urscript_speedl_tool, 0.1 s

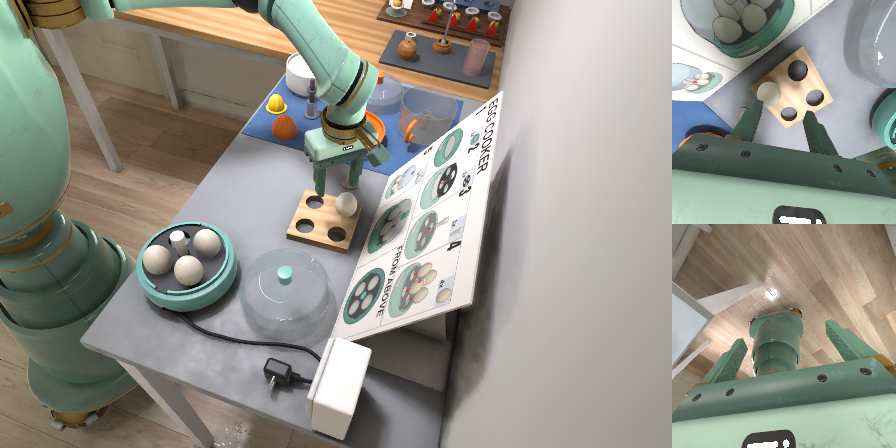R -495 561 181, 0 100 0, -75 0 -67, 110. L 38 550 527, 0 100 0, -90 0 -43, 57. Base. Camera 1517, 5 78 62, 100 -7 0

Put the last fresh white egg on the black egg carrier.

speedl(in_tool([0.000, 0.000, 0.000, 0.00, 0.00, 0.00]), a=5) # right
rq_move(0) # right
speedl(in_tool([-0.010, -0.066, 0.066, 0.00, 0.00, 0.00]), a=5) # left
rq_move(123) # left
set_base([0.000, 0.000, 0.00])
